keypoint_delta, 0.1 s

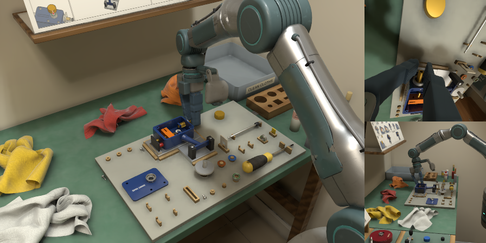R 43 643 848, 5 96 -28, 56 -26 -79, 17. Base. Camera 695, 0 60 80, 100 0 0

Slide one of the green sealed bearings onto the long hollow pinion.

R504499503
